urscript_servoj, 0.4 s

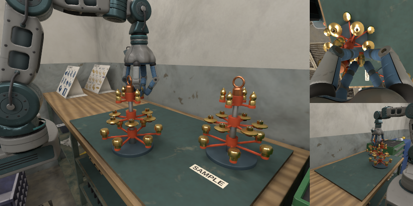R joints 85 -74 8 90 2 82 36, 429 -236 221, 0 0 -100, 67 -74 0, 24, tips 0 -22 157, 22 0 158, 0 21 157, -22 0 157. Torso joints 580. Base. Camera 87 -739 339, 61 75 -26, 78 -63 -1
servoj([1.4846, -1.2959, 0.1430, 1.5647, 0.0273, 1.4323, 0.6228])
rq_move(217)
set_thumb([0.000, -0.022, 0.157])
set_index([0.022, 0.000, 0.158])
set_middle([0.000, 0.021, 0.157])
set_ring([-0.022, 0.000, 0.157])
set_torso([0.580])
set_base([0.000, 0.000, 0.0000])

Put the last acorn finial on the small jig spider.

servoj([1.4632, -1.2748, 0.1306, 1.5249, 0.0413, 1.4845, 0.6089])
rq_move(201)
set_thumb([0.000, -0.027, 0.157])
set_index([0.027, 0.000, 0.157])
set_middle([0.000, 0.026, 0.157])
set_ring([-0.026, 0.000, 0.157])
set_base([0.000, 0.000, -0.0003])
